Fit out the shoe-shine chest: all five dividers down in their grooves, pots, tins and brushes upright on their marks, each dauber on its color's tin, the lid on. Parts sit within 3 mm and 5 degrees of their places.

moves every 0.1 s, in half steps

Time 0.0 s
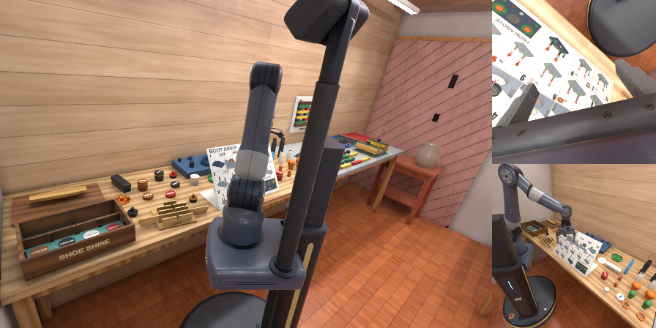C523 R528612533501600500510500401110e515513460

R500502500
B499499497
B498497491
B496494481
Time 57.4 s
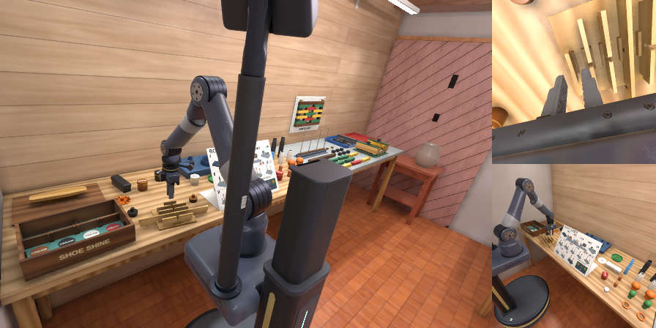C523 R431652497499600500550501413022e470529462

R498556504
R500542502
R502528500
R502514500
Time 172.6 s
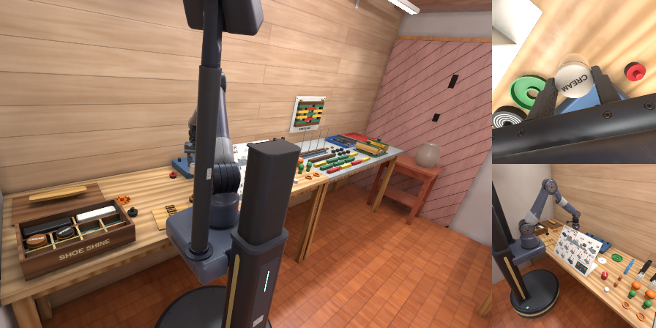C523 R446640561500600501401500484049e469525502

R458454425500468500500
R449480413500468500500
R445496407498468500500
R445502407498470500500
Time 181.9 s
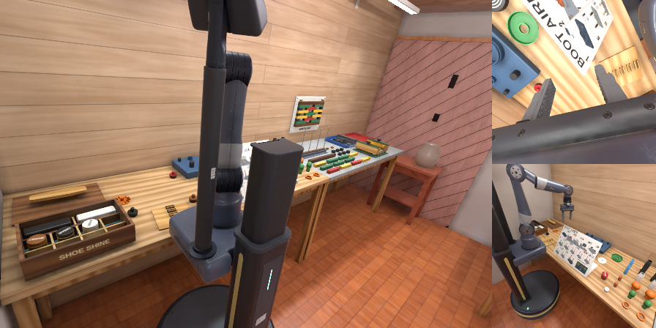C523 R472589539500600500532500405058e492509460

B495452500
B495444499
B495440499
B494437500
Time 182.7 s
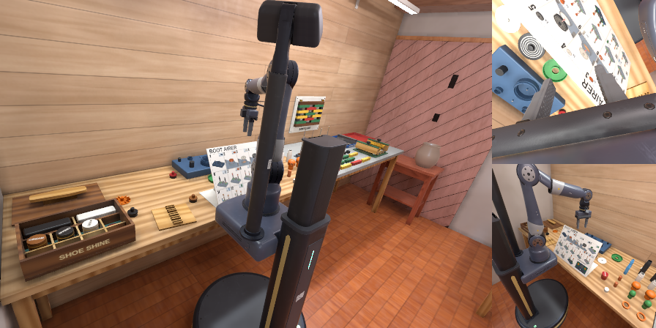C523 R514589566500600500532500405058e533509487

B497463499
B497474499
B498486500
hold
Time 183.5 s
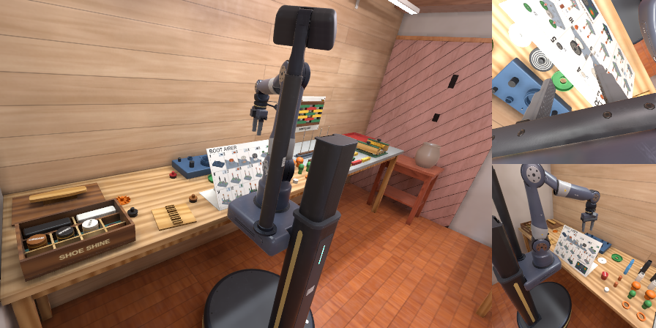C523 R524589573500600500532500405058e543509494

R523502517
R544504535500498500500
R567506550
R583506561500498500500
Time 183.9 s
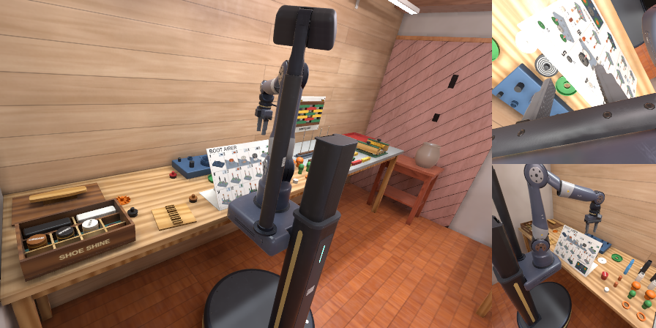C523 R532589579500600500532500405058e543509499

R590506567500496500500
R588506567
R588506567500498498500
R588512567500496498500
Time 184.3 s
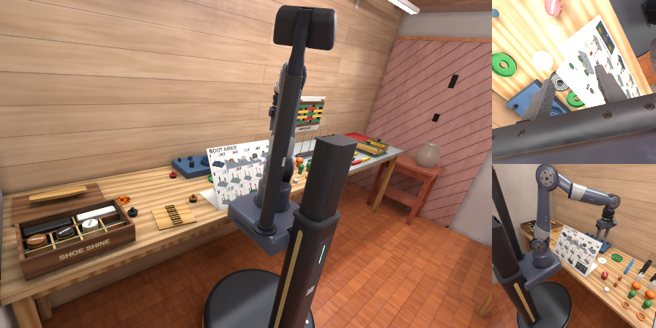C523 R552590593500600499534499406058e546511512

R581534561
R567558550502498500500
R552584539502498500500
R536600528502496498500
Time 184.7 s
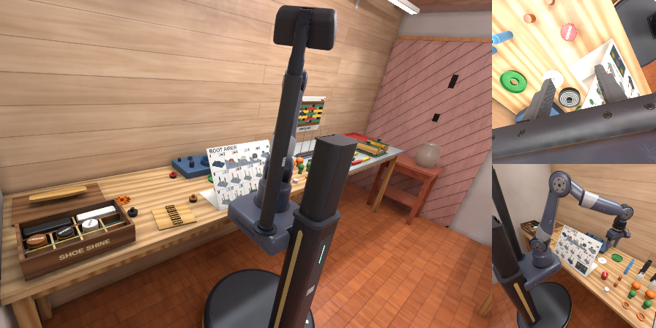C523 R567601605499600499536500407058e551516527

R523608517
R517614511500498498500
R512614509500498500500
R508612506
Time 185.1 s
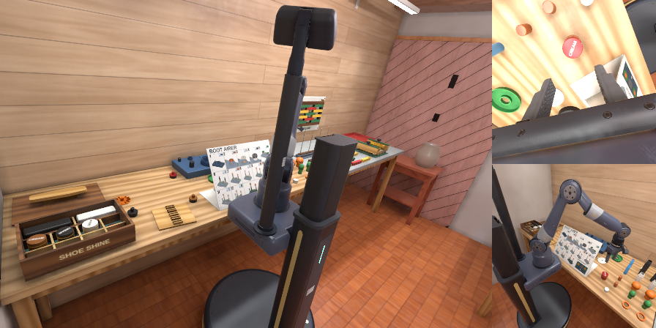C523 R571624608500600499539499408058e555523538

R506612502502496500500
R504604500
R502588500
R500562500500498500500
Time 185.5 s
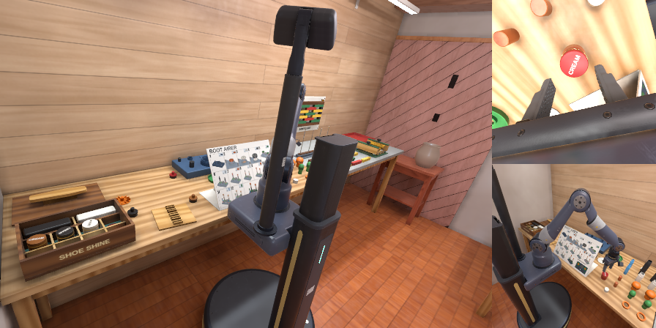C523 R572645608500600500540500408058e558531549

R500532500
hold
hold
hold
hold
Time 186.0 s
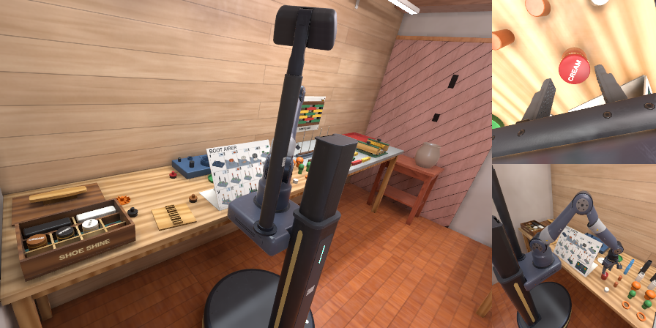C523 R572650608500600500541500409058e558533551

hold
R498522498
R498542498
R498546498
R500536498
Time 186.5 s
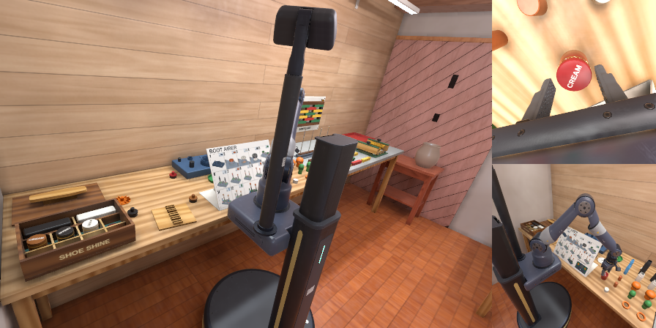C523 R572657608500600499541500409058e559536554

R500522498
R500512498
R500506500
hold
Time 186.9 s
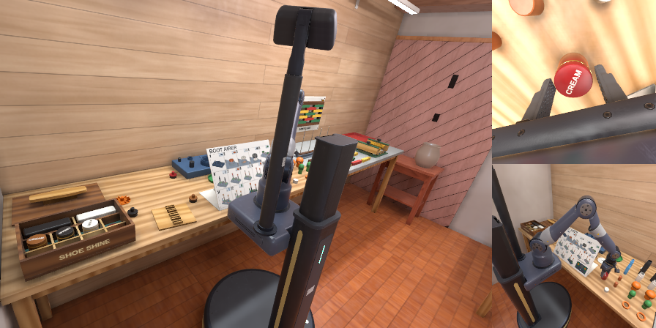C523 R572660608500600500541500409058e559538555

hold
R500500500500500498485
hold
hold
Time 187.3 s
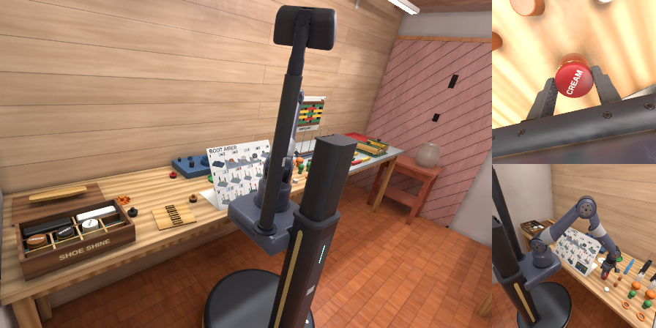C523 R572660608501600500541499409050e559538555

hold
hold
R500502498500500500493
R500502498500500500504
hold
R500502500
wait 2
R500476500
R500448500
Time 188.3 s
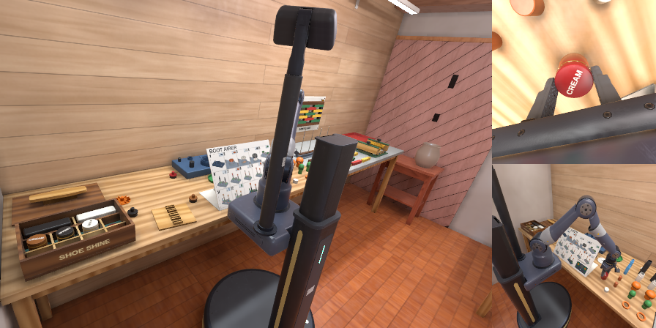C523 R572659608500600499541499409049e559537554

R500418500
R498400502
R489390509500502502500
R479394521
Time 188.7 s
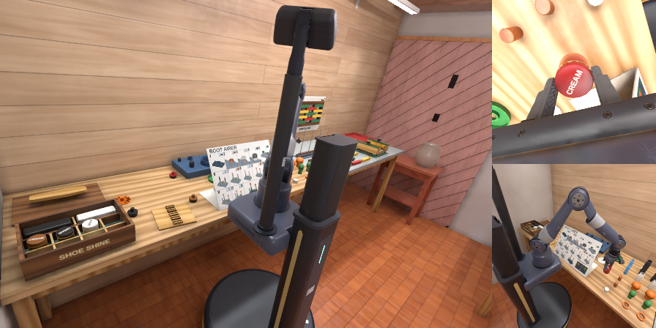C523 R572641608501600500541500409049e556528545

R462408538
R445428555
R430456568500502500500
R422480574
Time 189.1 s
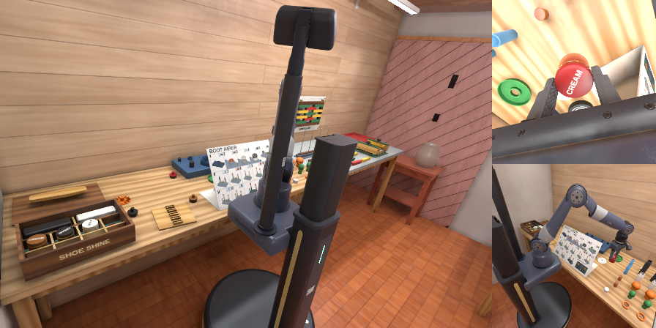C523 R562622618500600500540500408049e551527545

R412494563
R401500546
R393502518502502500500
R390502492
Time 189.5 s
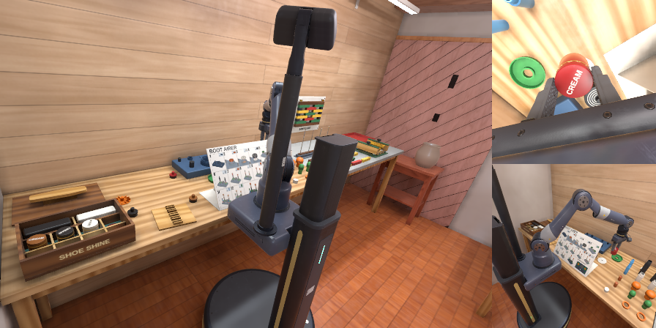C523 R540621630500600500539500408049e542532552

R394498468
R401500452
R403502440498502500500
R408502433
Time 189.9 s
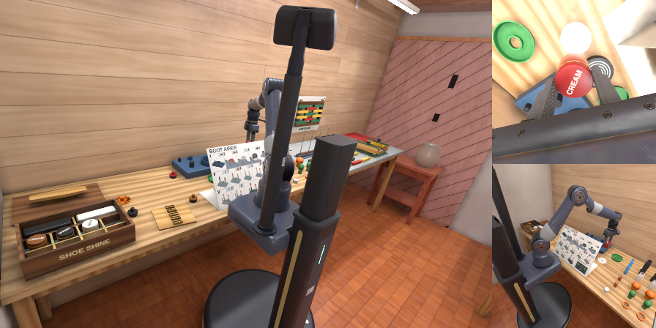C523 R517620621501600500538500407049e532528546

R412500429500502502500
R412500425
R414500427
R416500429498502500500
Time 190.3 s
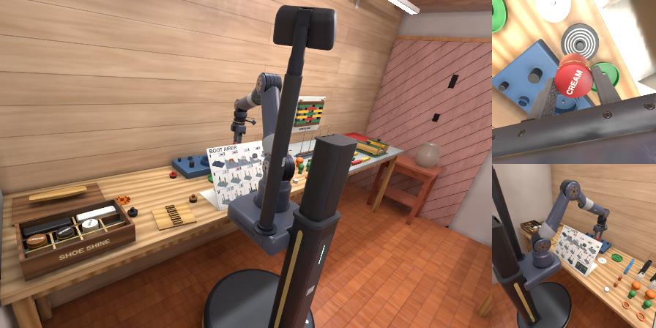C523 R498620606500600500537500407049e525523536

R416500427
R414502425
R412502427
R412500427500502500500
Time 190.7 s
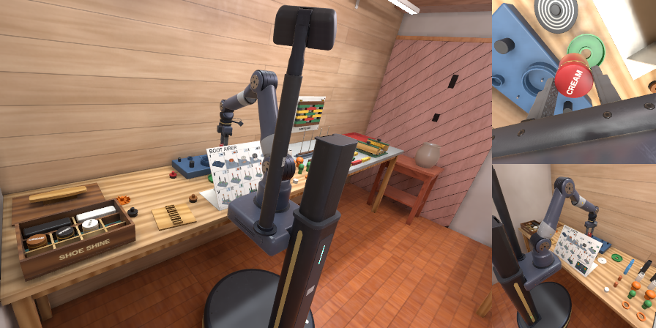C523 R479620591500600500536500407049e519521529

R412500427
R416502427
R414502425
R414500427498502502500
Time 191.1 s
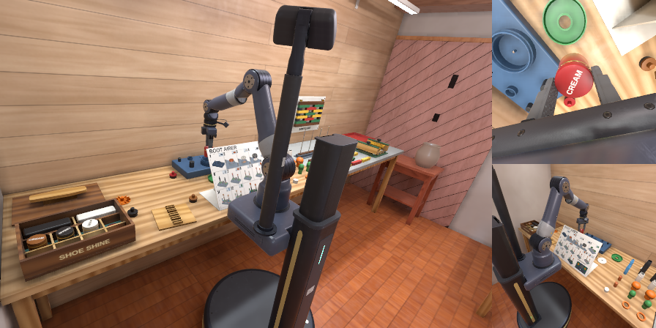C523 R462620577501600500535500406049e511521523

R416500427
R418502425
R423502419500502500500
R425500417
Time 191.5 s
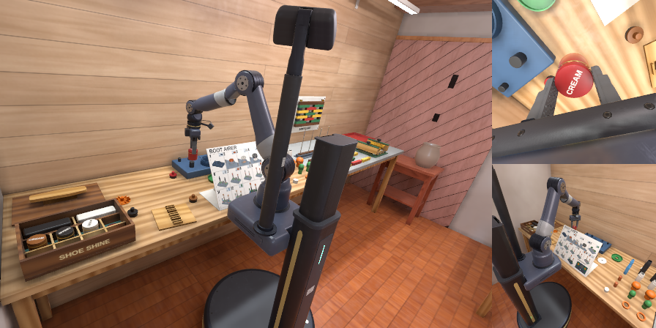C523 R442620559500600500534500406049e503523517

R429500414
R431500412
R437502410500502502500
R439502406
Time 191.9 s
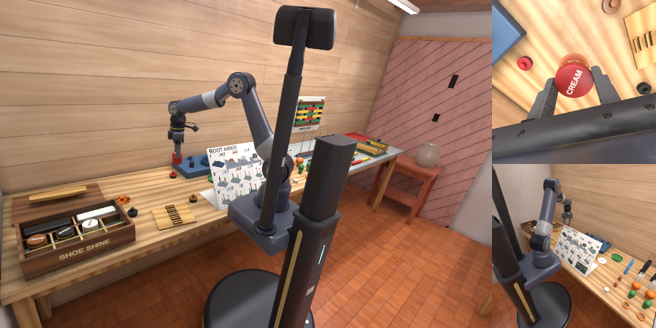C523 R426620540500600500533500406049e496525510

R443500405
R446500399
R452500399498502500500
R456500397
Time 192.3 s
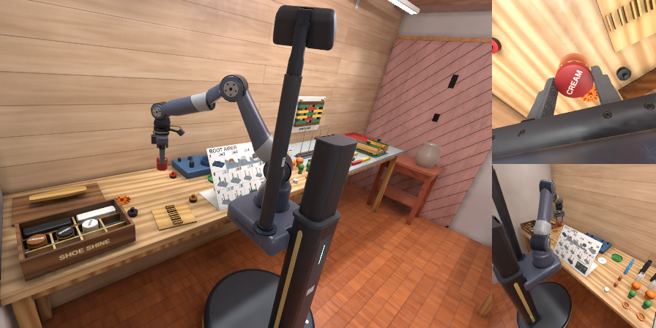C523 R414620519500600500532500405049e489528502

R458502395
R460502394
R460504397500502500500
R460504396
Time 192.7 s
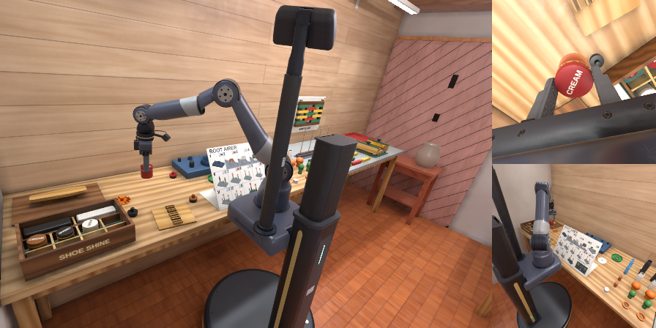C523 R405620498500600500531500405049e483532492

R460506397
R460510397498502502500
R460518397
R462524398
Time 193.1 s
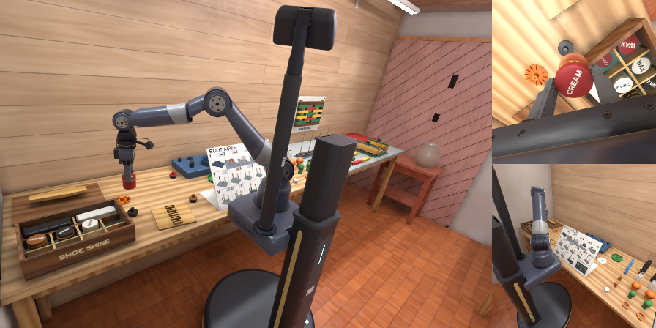C523 R396622476500600500530500405049e475541482

R463538406
R467550414500502500500
R477556441
R490548471
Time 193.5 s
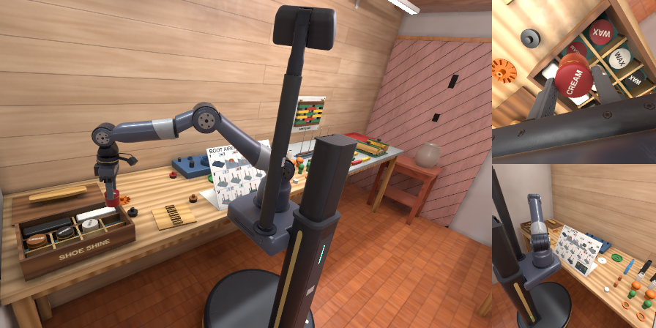C523 R388632455500600500529500404049e468553473

R496528492
hold
hold
hold
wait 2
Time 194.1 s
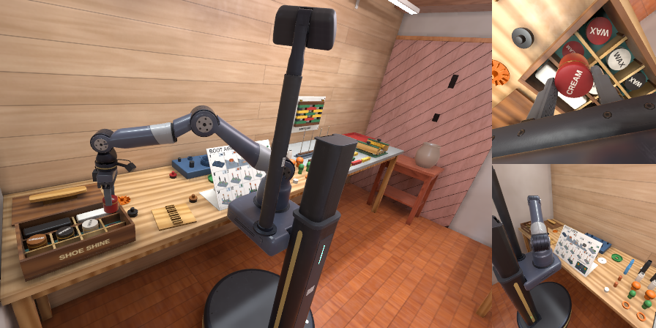C523 R387636454500600500529500404049e467555472

R504500502
hold
hold
hold
R502518500
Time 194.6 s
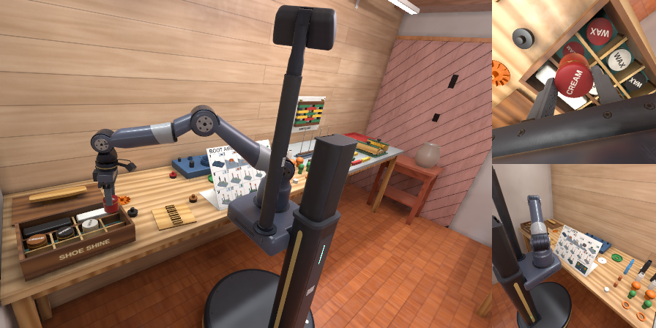C523 R387636454500600500529500404049e467555472

R502538502
R502554502
R502560502
R502558500
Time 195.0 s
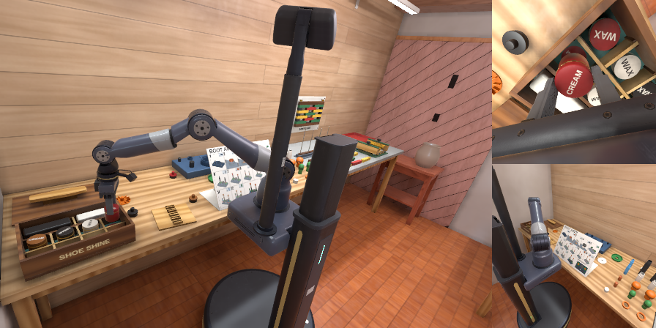C523 R387648455500600500529500404049e465559472

R502556500
R502540500
R502528502
R502514502
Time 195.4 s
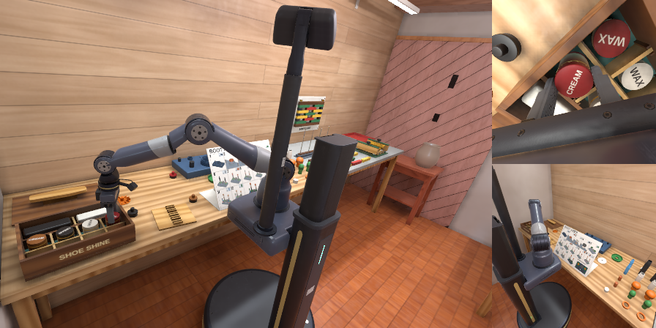C523 R387656455500600500529500404049e463563471

R502508500
hold
hold
hold
R500500502500500500510
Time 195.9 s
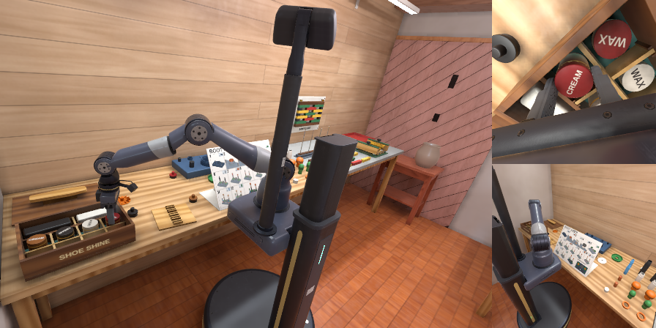C523 R387656454500600500529500404049e463564471

R500500502500500500509
hold
hold
R502490500
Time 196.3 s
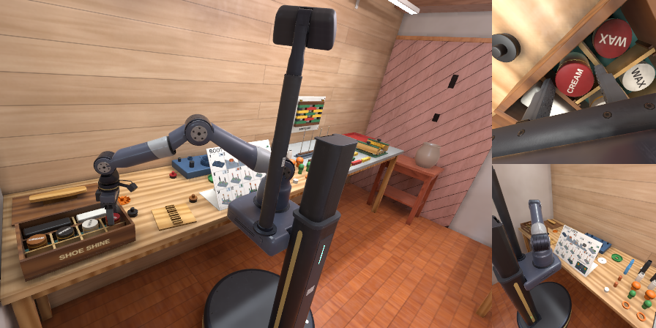C523 R387656455500600500529500404058e463564471

R502470500
R505448510500500500474
R508434531
R513440559500498500500
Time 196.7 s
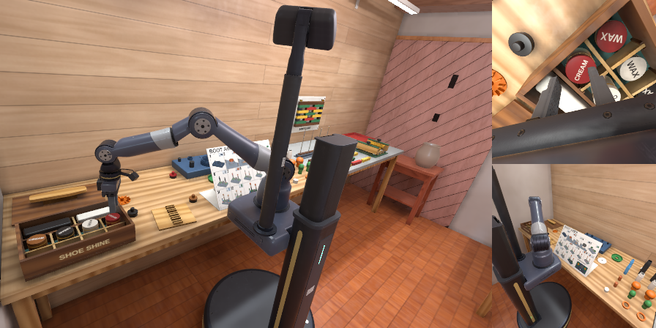C523 R388644459500600500529500404036e465558473

R519464587500496500500
R522488603500496500500
R524498610500496500500
R524500610500496500500
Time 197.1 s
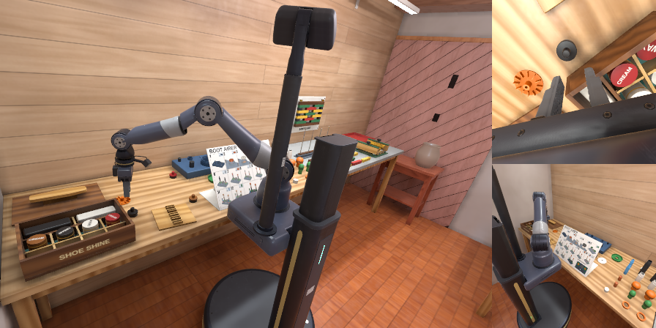C523 R392641478500600500532500405032e469548484

R524500612500496500500
R522500607500496500500
R522502607502496500500
R524502610502496500500
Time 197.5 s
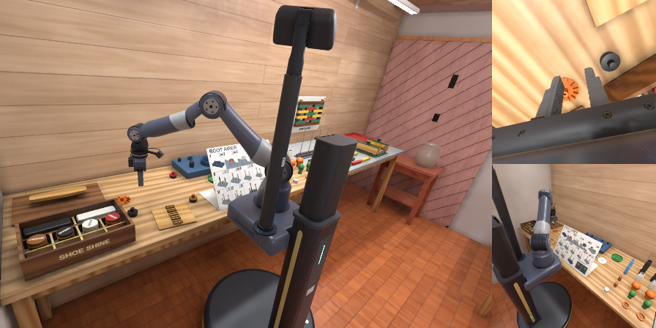C523 R398641504500600500535500406032e472544495

R524500610500496500500
R524500606500496500500
R524502610502496500500
R524502610502496500500
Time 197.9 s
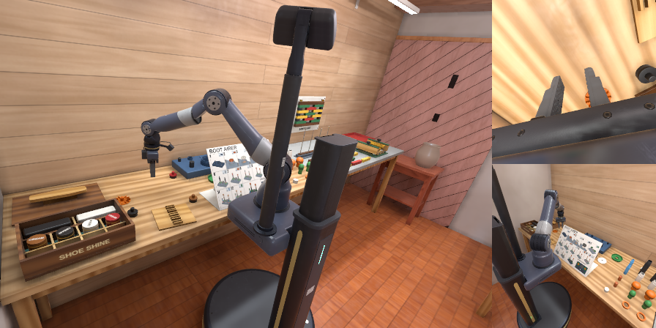C523 R403641528500600500538500408032e475543507

R524502610500496500500
R522500609500496500500
R522502607
R524502610502496500500
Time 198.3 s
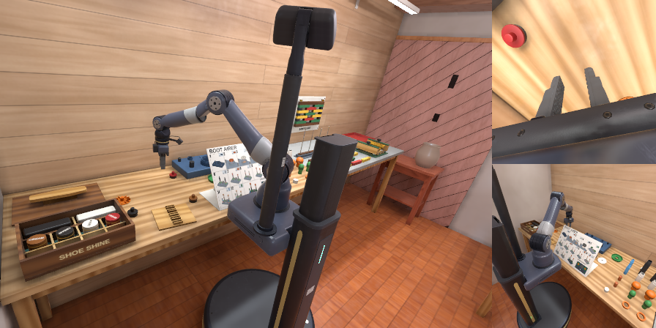C523 R407641548500600500540500408032e477545519

R524502610
R522512603500496500500
R522528601500496500500
R518542577502496500500
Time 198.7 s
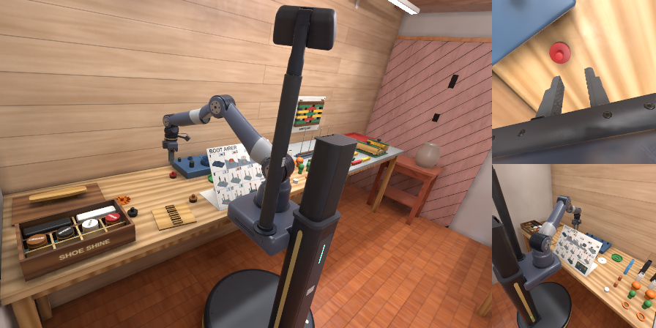C523 R412644571500600499543500410032e478552531

R511548545
R503538516
R500520504
R500506500
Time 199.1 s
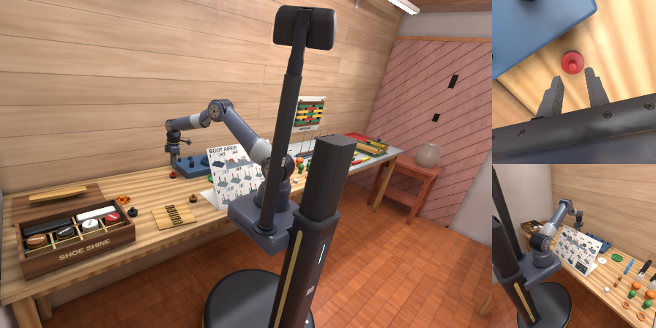C523 R414651577500600500544500410032e477557535

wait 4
R500500498
hold
hold
hold
